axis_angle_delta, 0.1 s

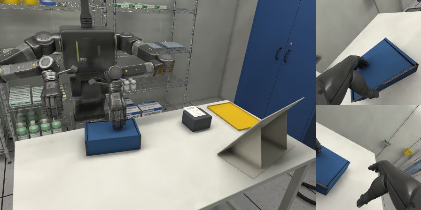R 440 -190 162, 22 9 -97, 97 -12 21, 96, tips 15 -12 123, 21 101 126, 4 106 126, -13 107 122, -28 101 104. L 466 37 94, -3 1 -100, -99 11 3, 85, tips 15 4 124, 21 -98 125, 4 -95 126, -12 -98 122, -27 -97 106. Base. Camera 1394 -167 658, -81 37 -45, 39 92 6

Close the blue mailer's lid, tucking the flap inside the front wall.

right position: -0.3 -0.8 0.6; rotation: -0.95 -0.31 0.00 2.4; thumb: 0.0 0.0 0.1; index: 0.0 0.4 -0.1; middle: 0.0 0.0 0.0; ring: 0.0 0.0 0.0; little: -0.1 0.3 -0.1
left position: -0.2 0.0 -0.3; rotation: -0.20 0.98 0.02 0.4; gripper: 8.4; thumb: 0.0 0.0 0.0; index: 0.0 0.0 0.0; middle: 0.0 0.2 0.1; ring: 0.0 0.0 0.0; little: -0.1 -0.1 0.0
base: 0.0 0.0 0.0
